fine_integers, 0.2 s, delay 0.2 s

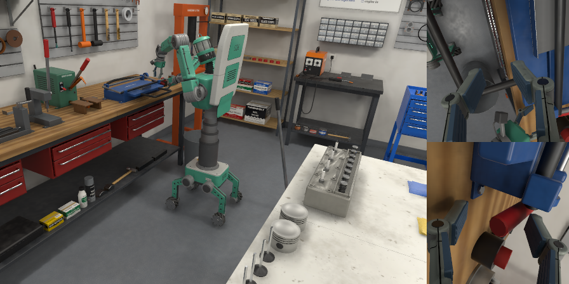R 575 -199 37, 91 -1 -42, 42 -1 91, 64. L 475 45 165, 20 1 -98, 98 -1 20, 32. Base. Camera -990 2215 745, 36 -84 -40, -90 -42 7
57513,-19873,3666,15260,15099,9720,6426,47525,4503,16534,21299,21028,2257,3200,0,0,0

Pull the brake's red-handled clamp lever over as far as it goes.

57365,-19799,3863,15291,15141,9657,6426,47484,4511,16568,21295,21023,2263,3200,16,-3,0
